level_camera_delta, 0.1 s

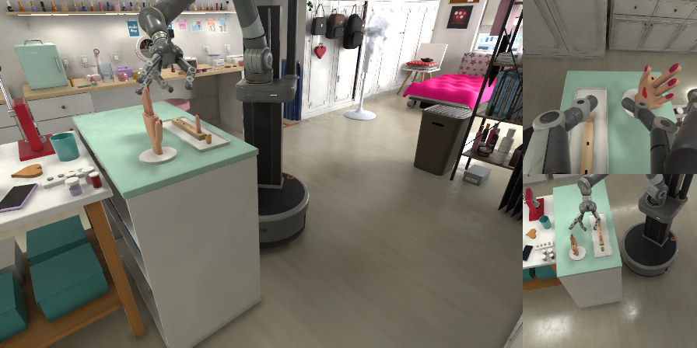R -289 204 1018, 37 71 -61, -83 -4 -55, 41, tips 0 -33 175, 30 124 157, 0 31 178, -30 125 157. Camera 1238, -1 48 88, 100 2 0

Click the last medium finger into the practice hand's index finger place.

R521532528501498500501t500499500i500500500m500500500r500500500
